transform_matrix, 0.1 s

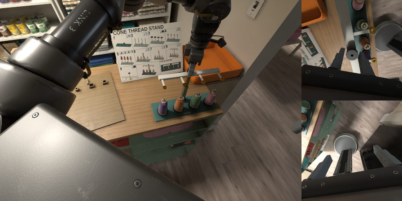R 362 -222 1269, 0 0 -100, 0 -100 0, 110. L 615 113 1098, 1 0 -100, -96 -26 -1, 37. Base. Head 29 54. Camera 114 36 1524, 51 29 -81, 49 -87 0
right matrix: 1.000 0.000 0.001 0.362 0.000 -1.000 0.002 -0.222 0.001 -0.002 -1.000 1.269; gripper: 0.110
left matrix: 0.264 -0.964 0.006 0.615 -0.964 -0.264 -0.001 0.113 0.003 -0.005 -1.000 1.098; gripper: 0.037
base: 0.000 0.000 0.000
head: 0.511 0.946

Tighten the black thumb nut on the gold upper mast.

right matrix: 1.000 0.000 0.002 0.362 0.000 -1.000 0.001 -0.222 0.002 -0.001 -1.000 1.269
left matrix: 0.723 -0.691 0.012 0.615 -0.691 -0.723 0.008 0.113 0.003 -0.014 -1.000 1.098
